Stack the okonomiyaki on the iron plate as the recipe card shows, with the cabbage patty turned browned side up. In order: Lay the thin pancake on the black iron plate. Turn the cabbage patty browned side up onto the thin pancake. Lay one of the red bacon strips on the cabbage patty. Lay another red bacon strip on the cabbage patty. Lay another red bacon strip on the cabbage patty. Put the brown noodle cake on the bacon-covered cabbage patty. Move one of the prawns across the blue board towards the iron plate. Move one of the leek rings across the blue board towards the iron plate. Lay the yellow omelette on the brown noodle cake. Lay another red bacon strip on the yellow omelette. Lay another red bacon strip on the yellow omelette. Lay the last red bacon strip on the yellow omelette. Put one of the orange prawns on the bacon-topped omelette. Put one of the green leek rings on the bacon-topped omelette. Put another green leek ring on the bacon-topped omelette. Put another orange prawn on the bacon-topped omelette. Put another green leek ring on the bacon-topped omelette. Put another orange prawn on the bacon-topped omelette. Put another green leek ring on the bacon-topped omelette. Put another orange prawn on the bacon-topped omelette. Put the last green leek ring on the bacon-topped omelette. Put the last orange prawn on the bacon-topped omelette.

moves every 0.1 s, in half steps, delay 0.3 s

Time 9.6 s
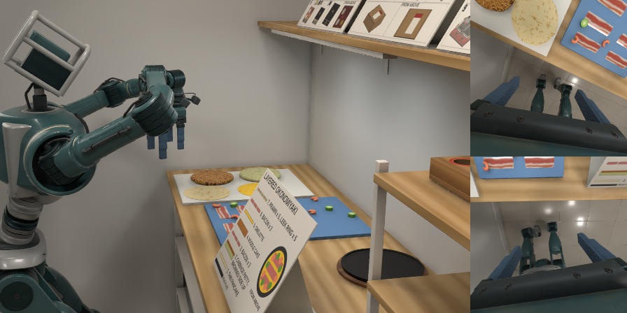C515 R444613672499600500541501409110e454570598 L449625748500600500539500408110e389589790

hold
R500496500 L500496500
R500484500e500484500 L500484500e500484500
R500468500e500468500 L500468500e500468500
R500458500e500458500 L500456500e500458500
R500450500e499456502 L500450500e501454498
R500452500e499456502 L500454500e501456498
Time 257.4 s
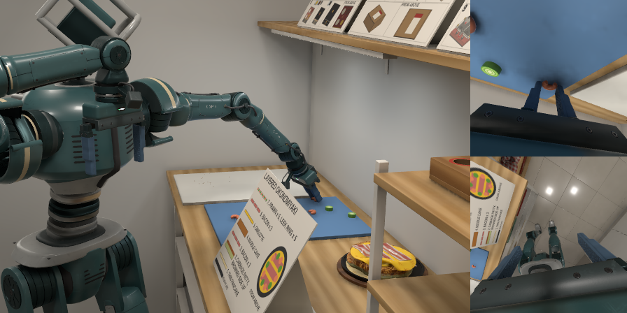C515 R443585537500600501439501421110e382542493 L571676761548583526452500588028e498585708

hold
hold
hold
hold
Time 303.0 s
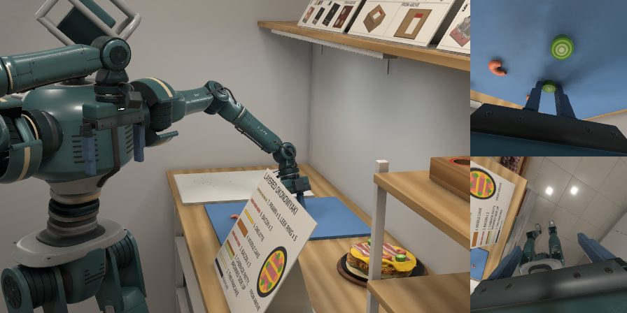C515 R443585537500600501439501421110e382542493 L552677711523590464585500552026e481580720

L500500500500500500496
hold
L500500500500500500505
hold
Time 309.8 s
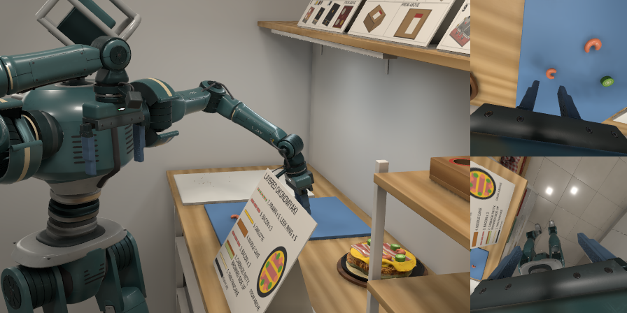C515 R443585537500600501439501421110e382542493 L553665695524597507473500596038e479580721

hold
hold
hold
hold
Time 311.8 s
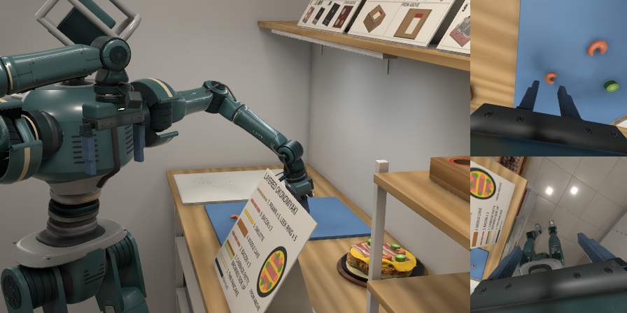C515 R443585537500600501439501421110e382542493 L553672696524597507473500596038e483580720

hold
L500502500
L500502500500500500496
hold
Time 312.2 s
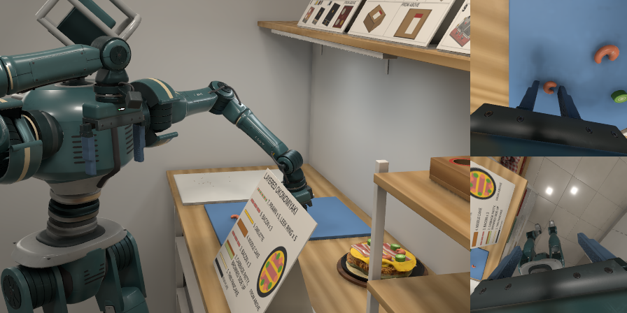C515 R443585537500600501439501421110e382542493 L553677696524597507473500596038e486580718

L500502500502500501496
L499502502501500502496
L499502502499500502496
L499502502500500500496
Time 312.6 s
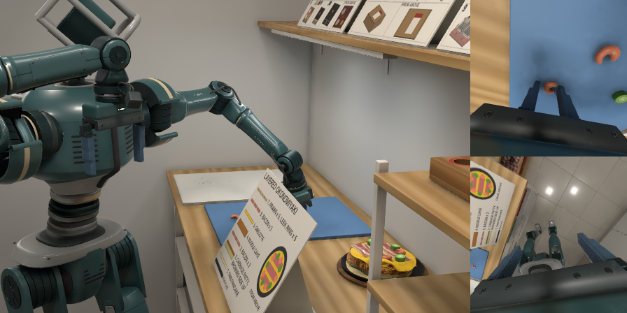C515 R443585537500600501439501421110e382542493 L553677695524597507473500596031e486580718

L499502502500500500496
L499502502502500501496
L499502502502500501496
L499502502
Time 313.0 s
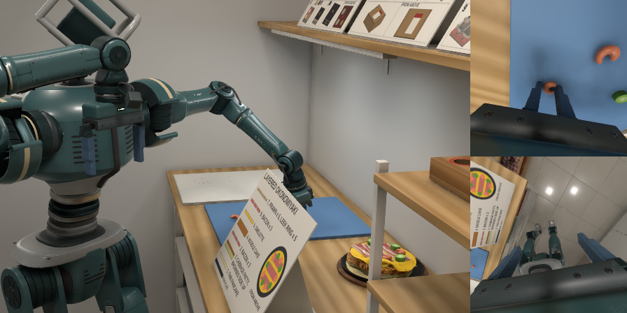C515 R443585537500600501439501421110e382542493 L553677695523597506473500596024e486580718

L499502502500500500496
hold
L499502502500500500505
hold
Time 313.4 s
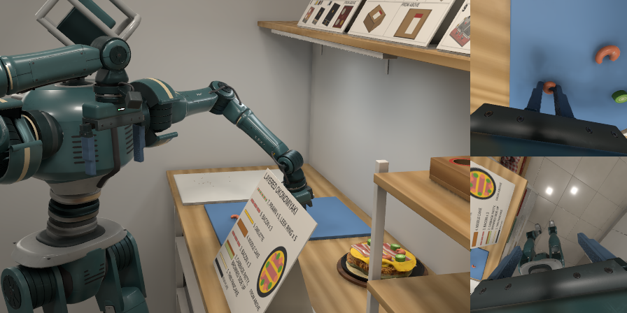C515 R443585537500600501439501421110e382542493 L553677695523597507473500596022e486580718

hold
hold
hold
hold
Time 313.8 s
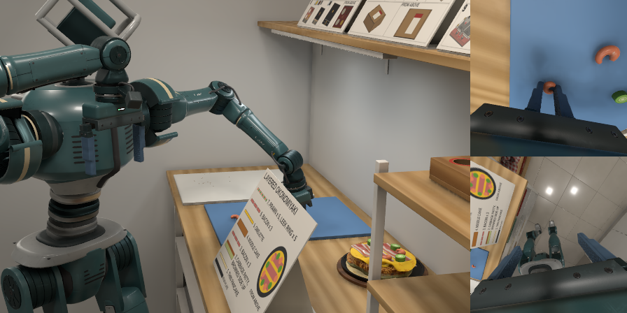C515 R443585537500600501439501421110e382542493 L553677695523597506473500596021e486580718

hold
L499474502
L502446501
L510430486500506500500e476502512
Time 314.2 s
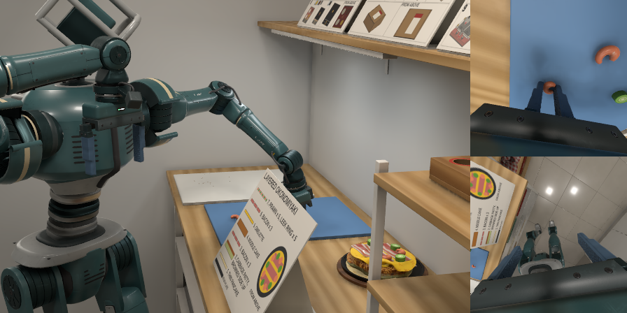C515 R443585537500600501439501421110e382542493 L553677695523597506473500596021e486580718

L521432469500512500500e495506503
L546454440499524502500e535504481
L566480415501536502500
L576492401501540502500
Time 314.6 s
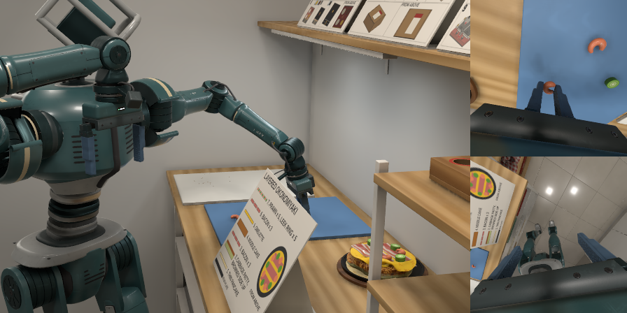C515 R443585537500600501439501421110e382542493 L556664692524597506478500598021e481580720

L575494399499540502500
L574494400498542499500
L574496402499542498500
L576494401499540498500
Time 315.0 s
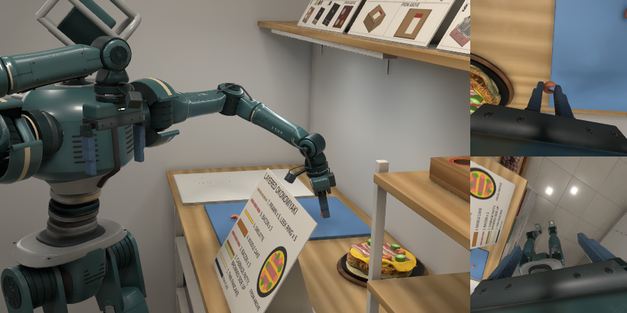C515 R443585537500600501439501421110e382542493 L571660672522598499507499600021e499580708

L577494399501540496500e560504407
L574496402501542496500e554506397
L570496408499540496500
L554512428499530496500
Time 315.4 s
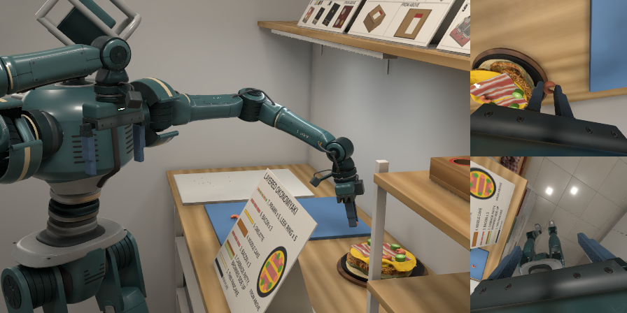C515 R443585537500600501439501421110e382542493 L588659650522597492538499593021e514582689

L536528454499520496500
L518532480
L505528495501502498511
L501516502
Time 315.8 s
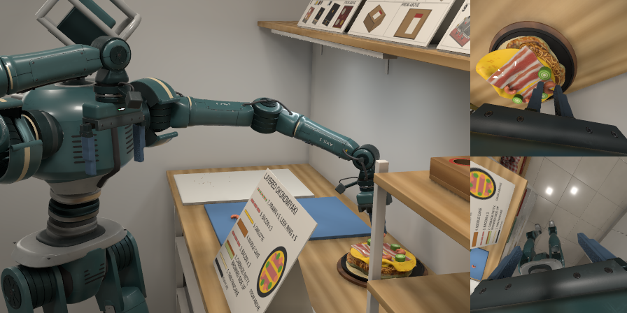C515 R443585537500600501439501421110e382542493 L600662634522597486559498581021e521587668

hold
hold
hold
L500500500
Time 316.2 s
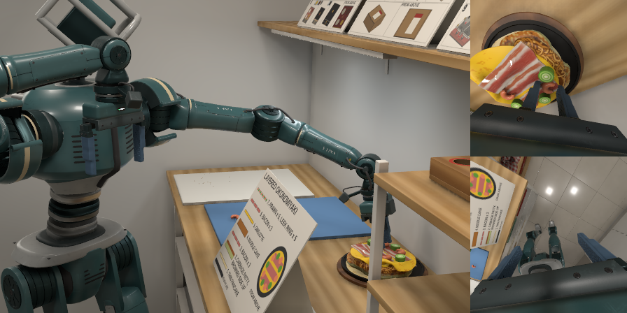C515 R443585537500600501439501421110e382542493 L601665633523596486559498580032e522589666

hold
hold
hold
hold
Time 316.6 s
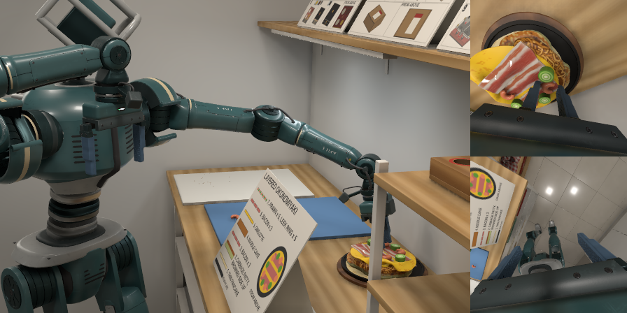C515 R443585537500600501439501421110e382542493 L601665633523596486559498580032e522589666

hold
L500496500
L496478505
L488460520499498502500
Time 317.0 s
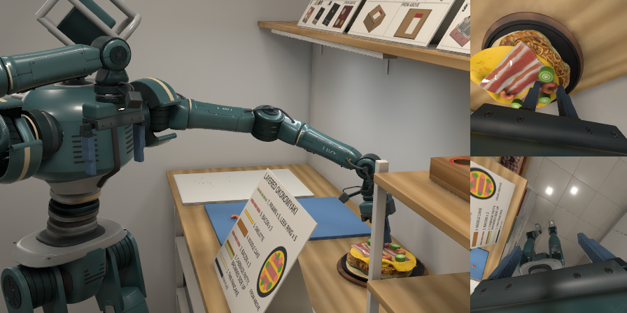C515 R443585537500600501439501421110e382542493 L601665633523596486559498580032e522589666

L469470551501494504500
L450490581502492507503
L439502599502492509500
L436506602502492509500
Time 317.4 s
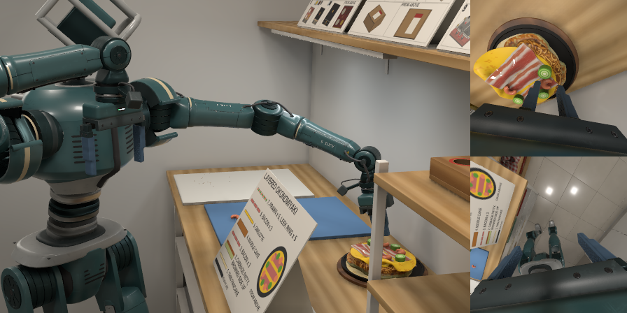C515 R443585537500600501439501421110e382542493 L597660639522597487558498582032e520585675

L436508602504490509500
L436508600504490509500
L434508602504490509500
L434506602504490509500
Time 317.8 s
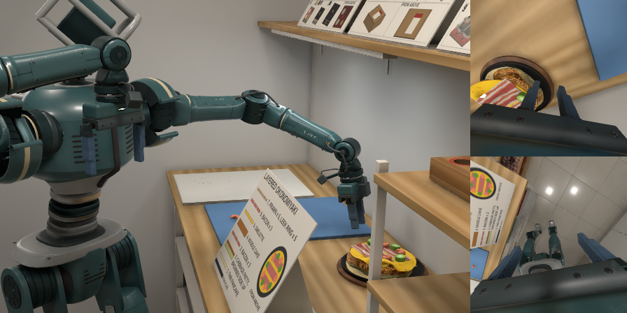C515 R443585537500600501439501421110e382542493 L583661661516598490552500585035e510582695

L436506602504490507503
L436508600504492507500
L436508602504492509500e439496545
Re500504500 L436506602504490509504e439500541
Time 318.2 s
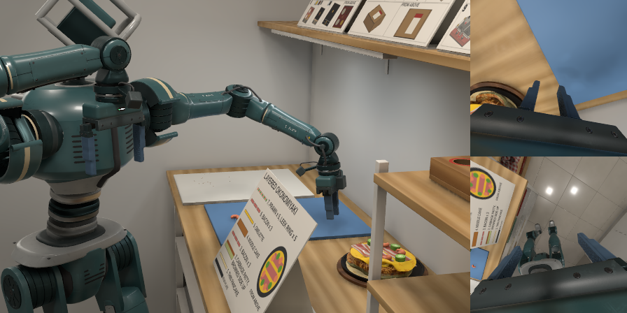C515 R443585537500600501439501421110e382542493 L569662683511599494545500589035e497580710

L436506602504490507500e440496535
L437506598504490507505e444494528
L440506595504490507500e449496525
L446506589504492507500
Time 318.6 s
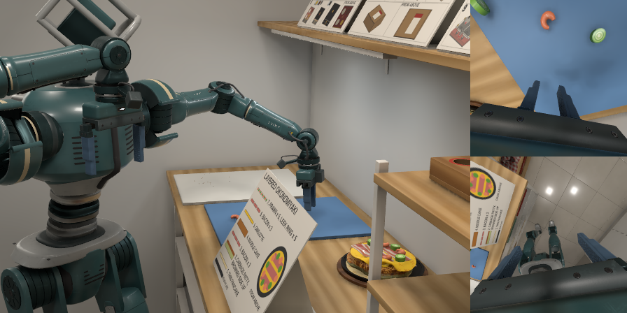C515 R443585537500600501439501421110e382542493 L554664706506600497539500592039e483579719

L457504571503494505500
L470504548501496502500
L485502523
L496500507502498501500
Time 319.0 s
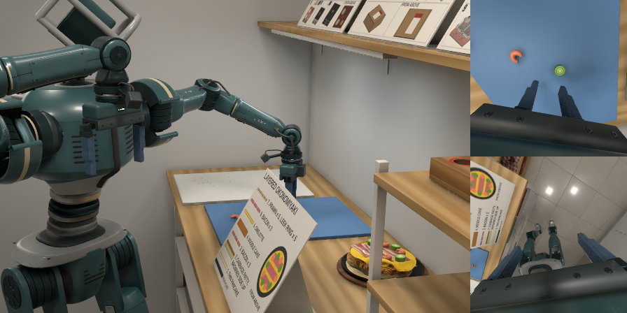C515 R443585537500600501439501421110e382542493 L542665725501600500533500594040e474578724

hold
hold
L500500500
hold
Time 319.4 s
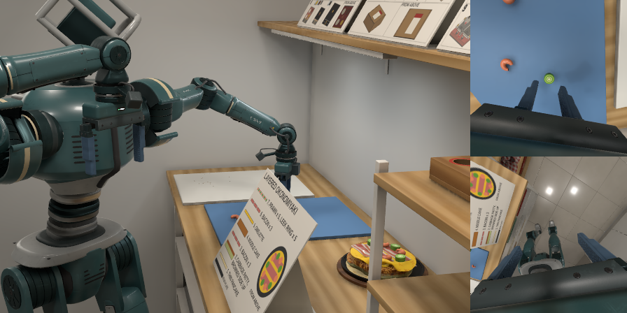C515 R443585537500600501439501421110e382542493 L540666728501600501532499595040e473578724

hold
hold
hold
hold
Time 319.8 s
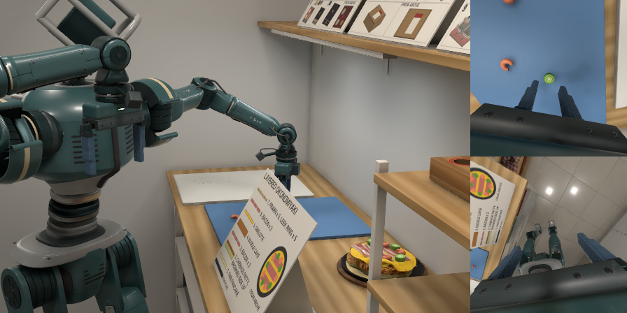C515 R443585537500600501439501421110e382542493 L540666728501600501532499595040e473578724

hold
hold
hold
hold
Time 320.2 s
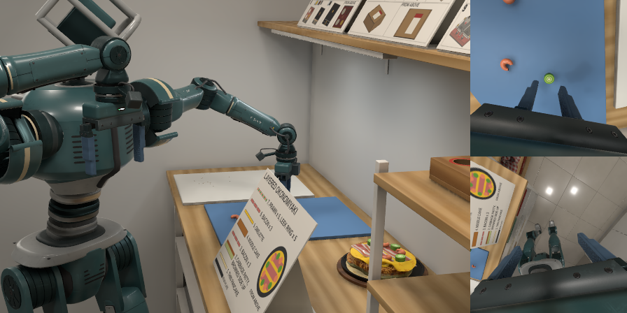C515 R443585537500600501439501421110e382542493 L540666728501600501532499595040e473578724

hold
hold
hold
hold
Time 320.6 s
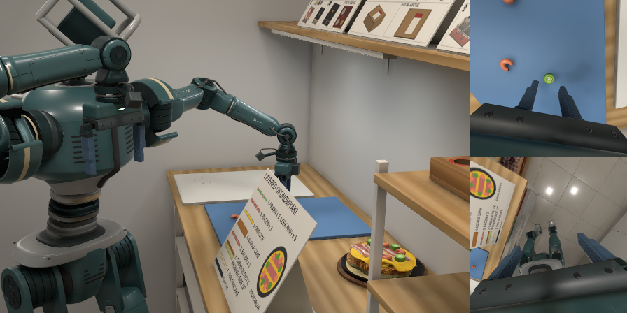C515 R443585537500600501439501421110e382542493 L540666728501600501532499595040e473578724

hold
hold
hold
hold
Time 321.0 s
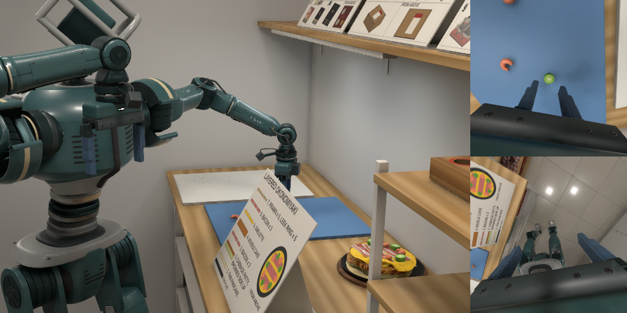C515 R443585537500600501439501421110e382542493 L540666728501600501532499595040e473578724

hold
hold
hold
hold
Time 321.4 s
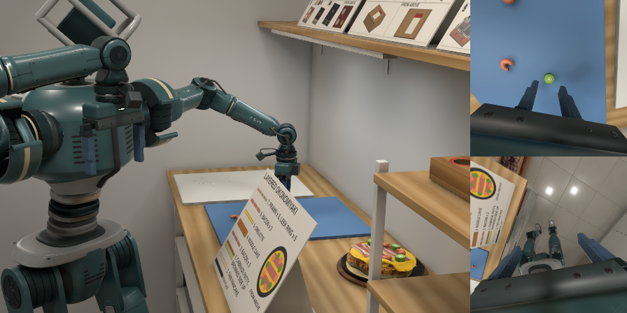C515 R443585537500600501439501421110e382542493 L540666728501600501532499595040e473578724

hold
L500504500
L499522502
L501540502
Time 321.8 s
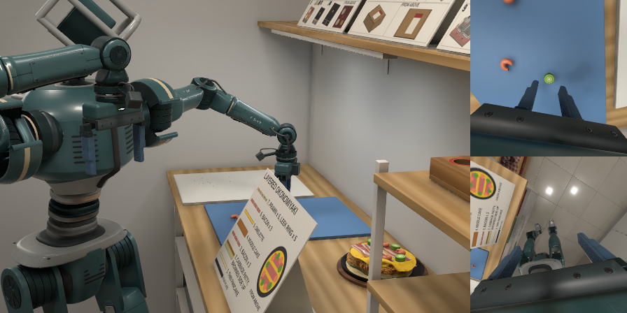C515 R443585537500600501439501421110e382542493 L540666728501600501532499595040e473578724

L503546503
L501542502e519514491
L499532502
L500520500
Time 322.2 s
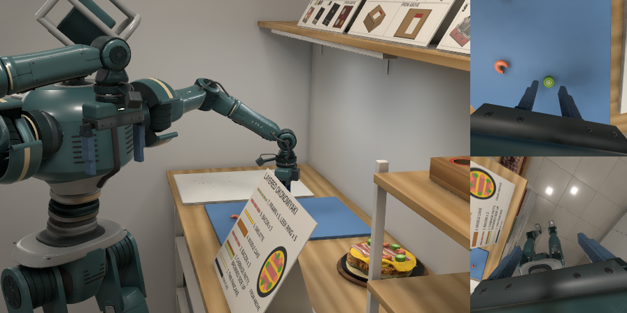C515 R443585537500600501439501421110e382542493 L541673728500600501532499595040e476579723

L500510500
hold
hold
L500500500500500500496
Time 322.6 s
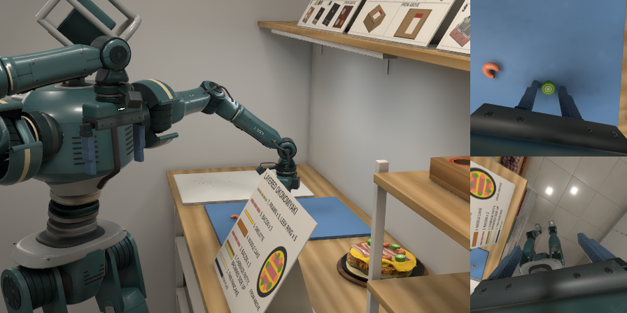C515 R443585537500600501439501421110e382543493 L541678728500600501532499595040e479581722

hold
L500500500500500500496
hold
L500500500500500500496
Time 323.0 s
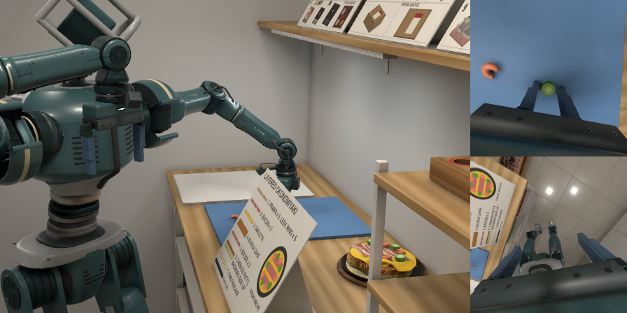C515 R443585537500600501439501421110e382543493 L541678728500600501532499595036e479581722

hold
L500500500500500500496
hold
L500500500500500500496
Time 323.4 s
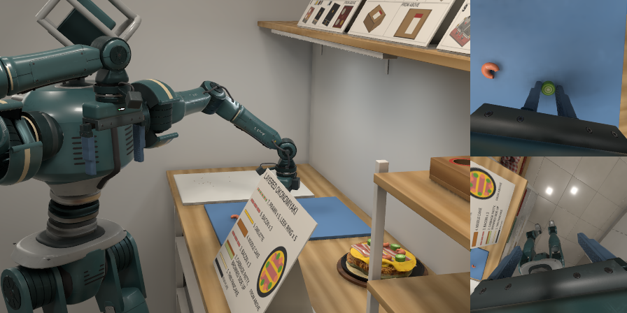C515 R443585537500600501439501421110e382543493 L541678728501600501532499595029e479581722

hold
L500500500500500500496
L500500500500500500505
hold
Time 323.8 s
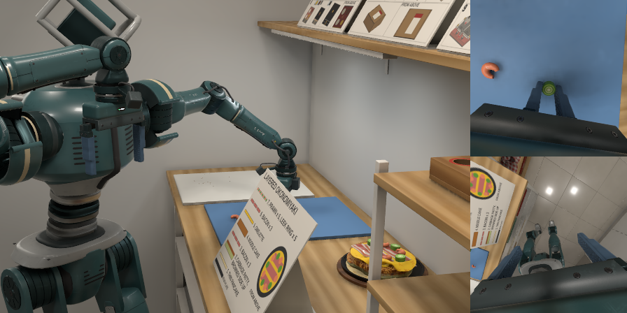C515 R443585537500600501439501421110e382543493 L541678728501600501532499595024e479581722

hold
hold
hold
hold
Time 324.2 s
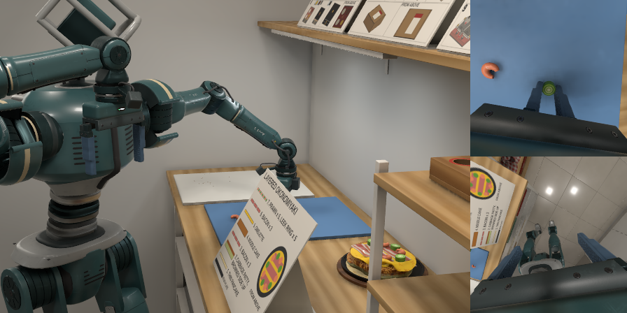C515 R443585537500600501439501421110e382543493 L541678728501600501532499595024e479581722

hold
L500474500
L501446496
L501432488
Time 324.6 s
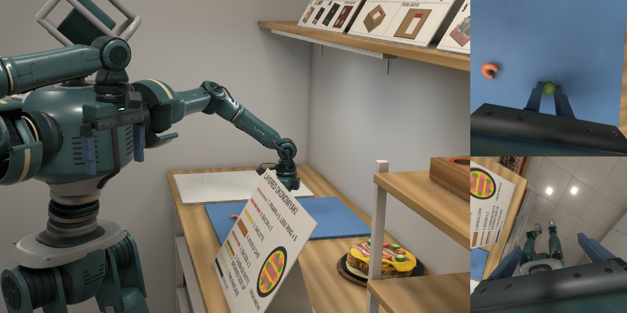C515 R443585537500600501439501421110e382543493 L541678728501600501532499595024e479581722

L509432476
L525452443e502498501
L536476408498500499500e526506489
L545492392499500498500e543504481
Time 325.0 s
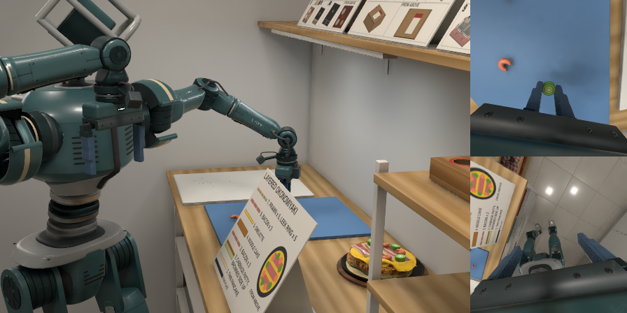C515 R443585537500600501439501421110e382543493 L542664726501600501532499595024e473577724

L546498390e553506475
L546498388499500498500
L546498388499500496500
L544498388
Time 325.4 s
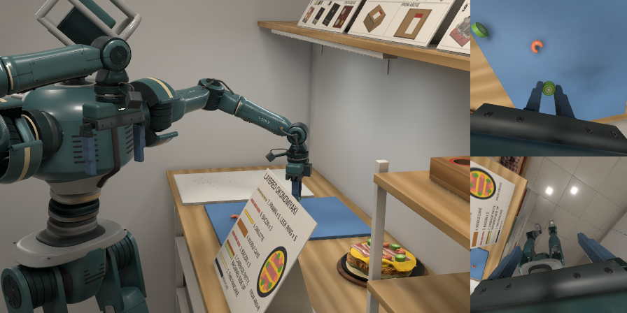C515 R443585537500600501439501421110e382542493 L551661704502600500532499595024e482579720

L544498388499502498500
L544498390499502498500
L544498390499500498500
L546498390499500498500
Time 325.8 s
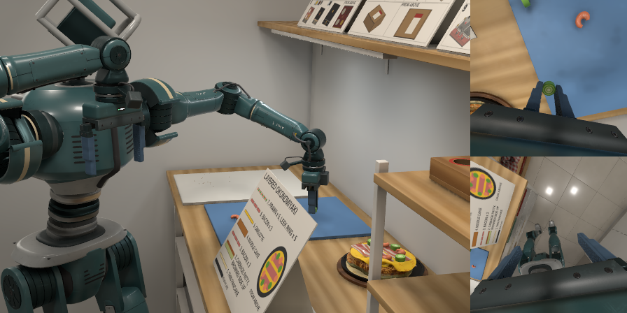C515 R443585537500600501439501421110e382542493 L561660679504600500532499595024e496580711

L546496390499500496500e561504426
L544496390e553500422
L546496390499500496500
L546498390
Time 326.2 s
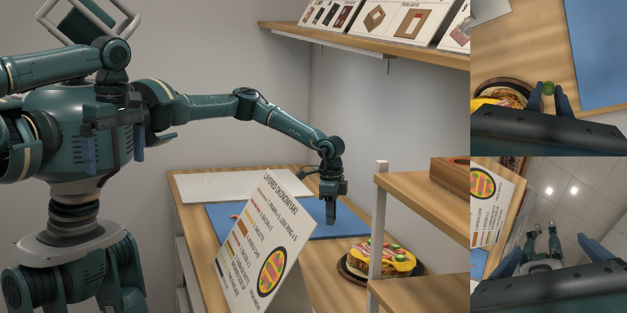C515 R443585537500600501439501421110e382542493 L571660655505600499532499595024e509582696

L544498390499500498500
L543498392499500498500
L541500399499500496500
L531514421
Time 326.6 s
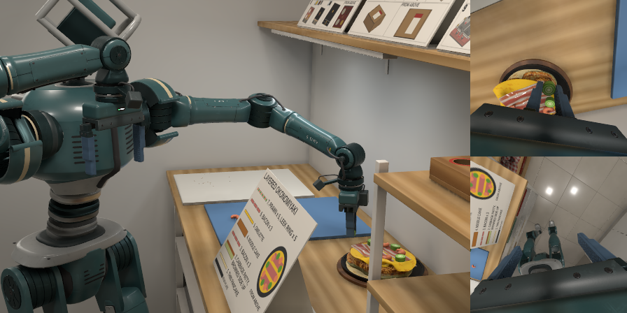C515 R443585537500600501439501421110e382542493 L581659630507600499532499595024e520584675

L521530450
L510534478
L503526497498500499511
L501514502
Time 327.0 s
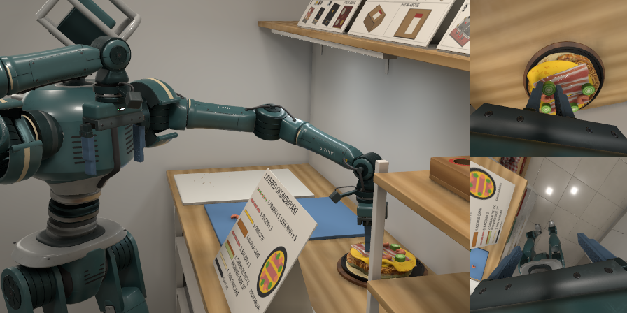C515 R443585537500600501439501421110e382542493 L588662612509600499532499595024e523588654

hold
L500502500
hold
hold
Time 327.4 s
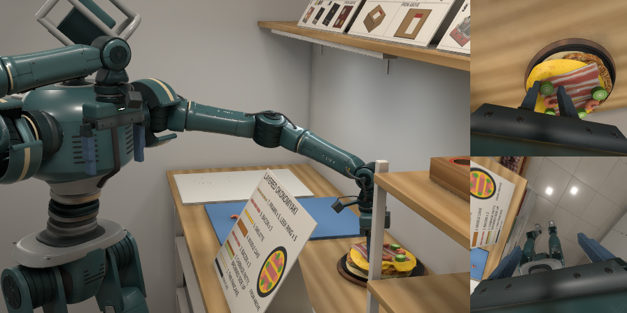C515 R443585537500600501439501421110e382542493 L589665612509600498532499595035e523590652

hold
hold
hold
hold
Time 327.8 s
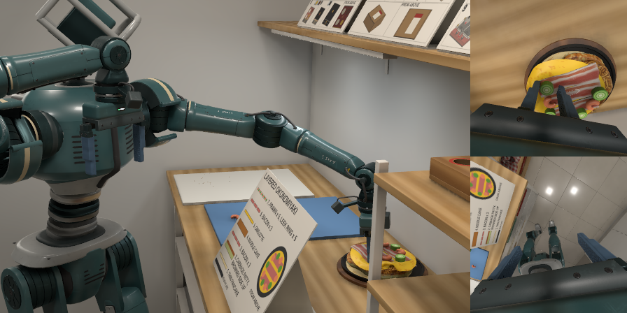C515 R443585537500600501439501421110e382542493 L588666612509600498532499595035e523590652

hold
L496476505
L489456516502504501500
L472468548502510501500
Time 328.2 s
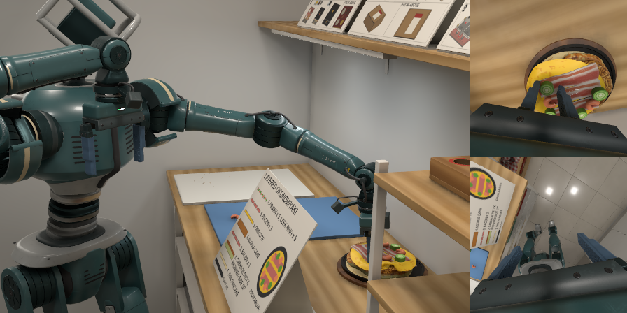C515 R443585537500600501439501421110e382543493 L588666612509600498532499595035e523590652

L450492579501514502500
L439502597501518502500
L436506600503520503500e464482612
L436508600503518503500e459484601
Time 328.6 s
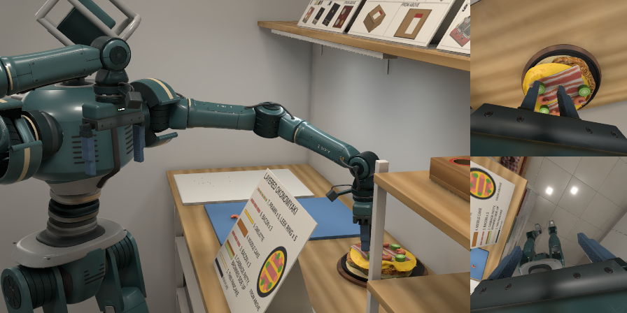C515 R443585537500600501439501421110e382543493 L582660622508600498538498593035e521585669

L436508600501518504503
L436508602501520504500
L437508603503520505500
L436506600503518505500
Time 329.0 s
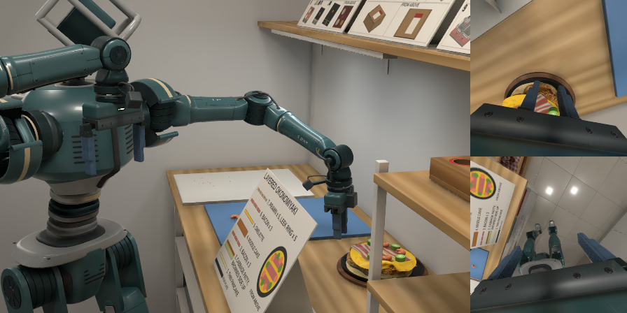C515 R443585537500600501439501421110e382542493 L568661644507600499551498586038e512582692

L437506598501518502500
L436508600501518502500
L436508602503520505500
L438506601501520504500e423490551
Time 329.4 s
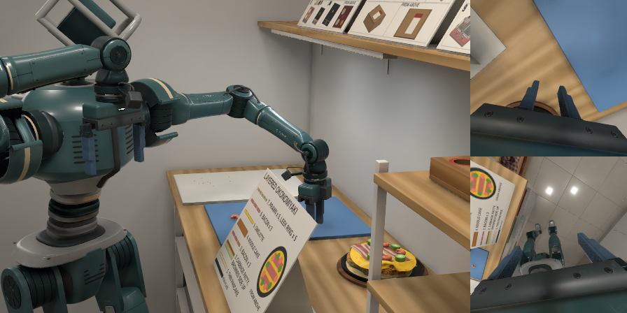C515 R443585537500600501439501421110e382542493 L554663666505600499563497578038e497580710

L439506599501518504500e420494546
L440506593501516504500e426494535
L445506584501516502500
L458506567501512502500
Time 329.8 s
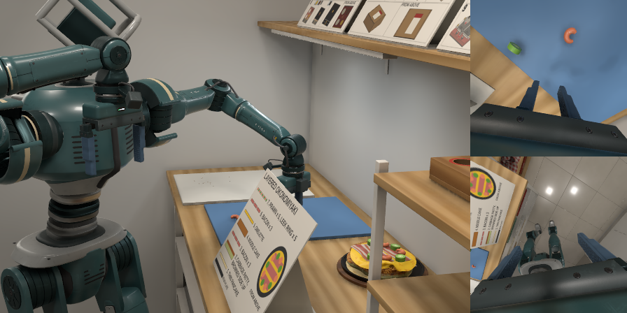C515 R443585537500600501439501421110e382542493 L540664688502600500574498568038e479578722

L472504546501508502500
L485502525
L495500509500502500500
L500500500
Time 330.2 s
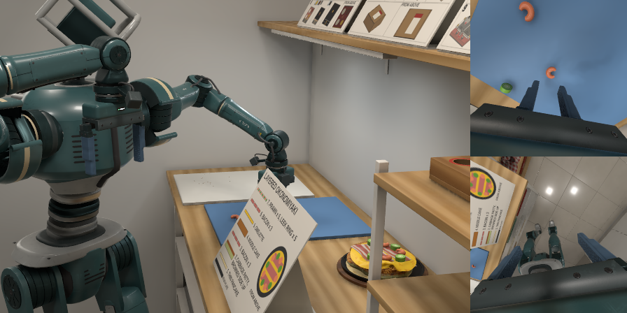C515 R443585537500600501439501421110e382542493 L530666703501600500580499560038e467576726

hold
hold
hold
hold
